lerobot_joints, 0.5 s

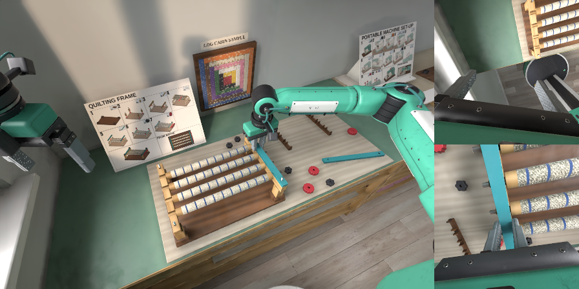R joints 88 55 -86 103 -91 93 68, 582 -310 137, 0 -1 -100, 34 94 -1, 20. L joints 120 28 -96 68 112 -107 -3, 664 196 427, 0 0 -100, -71 -71 -1, 110. Torso joints 580. Base. Camera 296 112 709, 52 -42 -75, -67 -74 -5
{"right_j1.pos": 88.1, "right_j2.pos": 55.4, "right_j3.pos": -86.3, "right_j4.pos": 103.2, "right_j5.pos": -91.1, "right_j6.pos": 92.6, "right_j7.pos": 67.9, "right_grip.pos": 18, "left_j1.pos": 120.1, "left_j2.pos": 27.7, "left_j3.pos": -96.0, "left_j4.pos": 68.1, "left_j5.pos": 111.6, "left_j6.pos": -107.1, "left_j7.pos": -2.9, "left_grip.pos": 100, "t1.pos": 579.7, "forward.pos": 0.0, "left.pos": 0.0, "turn_left.pos": 0.0}

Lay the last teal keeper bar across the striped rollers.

{"right_j1.pos": 88.4, "right_j2.pos": 55.5, "right_j3.pos": -86.1, "right_j4.pos": 103.3, "right_j5.pos": -90.8, "right_j6.pos": 93.0, "right_j7.pos": 67.9, "right_grip.pos": 32, "left_j1.pos": 120.1, "left_j2.pos": 27.7, "left_j3.pos": -96.0, "left_j4.pos": 68.1, "left_j5.pos": 111.6, "left_j6.pos": -107.1, "left_j7.pos": -2.9, "left_grip.pos": 100, "t1.pos": 579.7, "forward.pos": 0.0, "left.pos": 0.0, "turn_left.pos": 0.0}
